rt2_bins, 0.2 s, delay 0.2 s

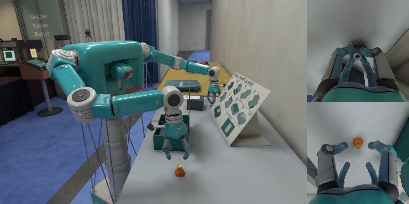R 564 -195 899, 8 4 -100, 32 95 6, 66, tips 0 -40 123, 40 0 123, 0 40 123, -39 0 123. L 445 551 835, 5 2 -100, 97 24 5, 17, tips 0 14 123, 16 0 123, 0 -16 123, -14 0 123. Base. Camera 865 -737 1319, -56 76 -34, 81 58 -5

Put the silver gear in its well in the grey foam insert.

0 128 128 128 128 128 128 121 128 128 128 128 128 128 128 128 128 128 128 128 119 118 159 123 129 131 252 128 125 127 126 127 126 129 131 126 131 127 126 128 128 128
